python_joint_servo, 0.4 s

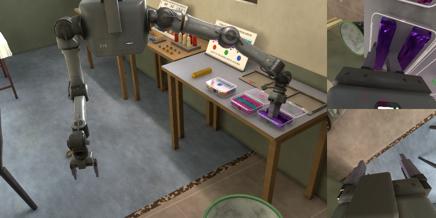R joints 8 -1 -6 80 8 -87 -2, 474 -210 752, 0 0 -100, 0 -100 0, 94. L joints 31 74 -87 29 -25 61 105, 272 776 844, 35 -30 -89, -43 79 -43, 31. Torso joints 497. Base. Camera 1682 131 1857, -84 4 -54, 9 99 -6
right.servo_j([0.134, -0.021, -0.102, 1.389, 0.146, -1.524, -0.043])
right.gripper.move(0.094)
left.servo_j([0.540, 1.299, -1.516, 0.505, -0.439, 1.057, 1.826])
left.gripper.move(0.031)
torso.move(0.497)
base.move(0.000, 0.000, 0.000)

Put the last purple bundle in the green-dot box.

right.servo_j([0.135, -0.021, -0.100, 1.386, 0.146, -1.521, -0.044])
left.servo_j([0.539, 1.304, -1.557, 0.520, -0.349, 1.061, 1.904])
left.gripper.move(0.046)
torso.move(0.498)
